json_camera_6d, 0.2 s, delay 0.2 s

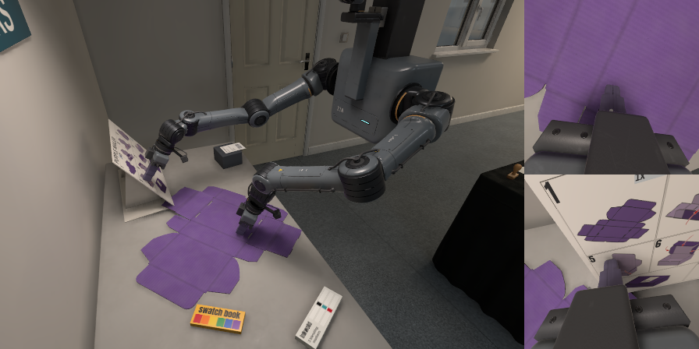R -439 10 1074, -54 80 26, -39 -51 77, 0. L -79 207 1032, -40 73 55, 19 -52 83, 0. Base. Camera 760, 2 -84 -55
{"right": {"position": [-0.439, 0.010, 1.074], "rotation": [-0.746, -0.314, -0.588, -0.391, -0.508, 0.768], "gripper": 0.000}, "left": {"position": [-0.079, 0.207, 1.032], "rotation": [-0.898, -0.434, -0.067, 0.191, -0.524, 0.830], "gripper": 0.000}, "base": [0.000, 0.000, 0.000]}

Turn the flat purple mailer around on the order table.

{"right": {"position": [-0.438, 0.011, 1.076], "rotation": [-0.746, -0.313, -0.587, -0.390, -0.509, 0.767], "gripper": 0.000}, "left": {"position": [-0.070, 0.209, 1.043], "rotation": [-0.905, -0.421, -0.064, 0.191, -0.536, 0.822], "gripper": 0.005}, "base": [0.000, 0.000, 0.000]}
